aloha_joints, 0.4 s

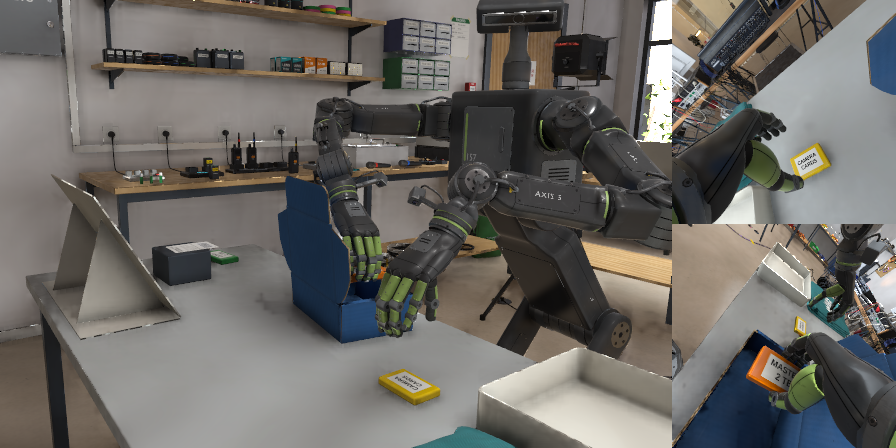R joints 92 15 -110 84 115 -36 -33, 468 77 892, 1 1 -100, 3 100 1, 52, tips 14 15 124, 21 82 126, 4 82 125, -13 83 122, -27 79 109. L joints 43 58 -42 100 44 -70 42, 542 347 895, 0 -1 -100, -99 -14 0, 75, tips 15 -2 125, 21 -92 126, 4 -92 125, -13 -92 121, -27 -91 108. Torso joints 418. Base. Camera 1013 1016 1202, -45 -87 -20, -89 46 1
[0.749, 1.006, -0.739, 1.754, 0.772, -1.220, 0.729, 0.79, 0.015, -0.002, 0.125, 0.021, -0.092, 0.126, 0.004, -0.092, 0.125, -0.013, -0.092, 0.121, -0.027, -0.091, 0.108, 1.612, 0.257, -1.923, 1.462, 2.007, -0.632, -0.584, 0.54, 0.014, 0.015, 0.124, 0.021, 0.082, 0.126, 0.004, 0.082, 0.125, -0.013, 0.083, 0.122, -0.027, 0.079, 0.109, 0.418, 0.000, 0.000, 0.000]

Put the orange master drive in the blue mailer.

[0.749, 1.006, -0.739, 1.751, 0.773, -1.218, 0.727, 0.78, 0.015, -0.002, 0.125, 0.021, -0.092, 0.125, 0.004, -0.092, 0.125, -0.013, -0.092, 0.121, -0.028, -0.094, 0.107, 1.579, 0.251, -1.927, 1.442, 1.989, -0.616, -0.596, 0.39, 0.016, 0.043, 0.118, 0.021, 0.066, 0.124, 0.004, 0.073, 0.124, -0.012, 0.080, 0.121, -0.027, 0.079, 0.109, 0.418, 0.000, 0.000, 0.000]
